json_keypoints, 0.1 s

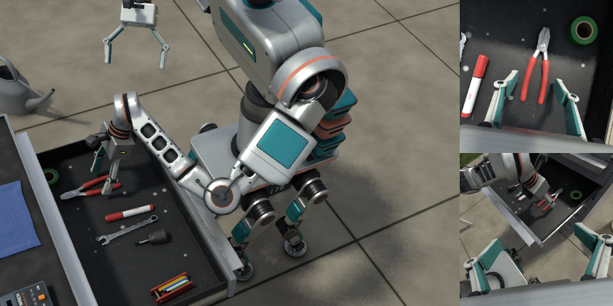R 448 -86 255, 36 58 -73, 84 -54 -1, 144. L 631 94 38, 36 0 -93, 0 -100 0, 77. Camera 897 1176 1398, -36 -56 -75, -88 46 7
{"right": {"points": [404.5, -155.5, 342.6, 378.9, -42.1, 255.4, 517.1, -130.2, 254.3]}, "left": {"points": [587.7, 94.0, 149.6, 631.5, 45.3, 37.9, 631.3, 142.5, 37.8]}}

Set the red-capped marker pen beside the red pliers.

{"right": {"points": [404.4, -155.5, 342.6, 378.8, -42.1, 255.4, 517.0, -130.3, 254.3]}, "left": {"points": [578.1, 105.9, 183.7, 621.6, 61.8, 72.1, 622.6, 149.0, 72.1]}}
